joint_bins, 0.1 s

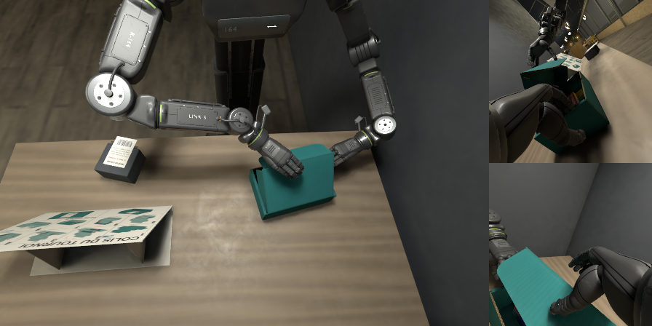R joints 67 33 -102 114 -2 -35 102, 449 67 205, 9 53 -84, 82 45 37, 66, tips 14 -1 105, 18 78 106, 3 78 105, -11 78 102, -22 77 91. L joints -2 40 -8 88 101 -69 -88, 403 242 82, 10 -38 -92, -23 89 -39, 40, tips 13 -13 104, 17 -64 105, 3 -67 105, -11 -67 103, -23 -68 92. Torso joints 851. Base. Camera 718 -141 829, -41 11 -90, 16 99 4

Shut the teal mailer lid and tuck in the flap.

107 129 138 121 92 134 140 198 128 130 128 128 127 128 128 128 128 128 127 128 128 127 129 128 128 128 128 128 128 128 81 128 128 128 128 128 128 128 128 128 128 128 128 128 128 128 128 128 128 128
